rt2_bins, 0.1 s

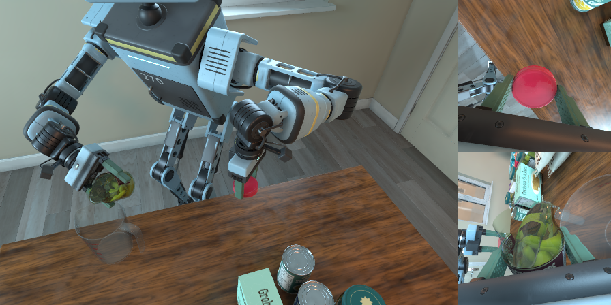R 550 190 204, 3 92 -39, 55 -34 -76, 73. L 362 454 189, -1 0 -100, 100 -1 -1, 65. Camera 825 647 777, -64 -34 -69, -48 88 1

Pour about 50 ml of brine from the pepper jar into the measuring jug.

0 128 128 127 128 137 128 108 128 128 128 128 128 128 126
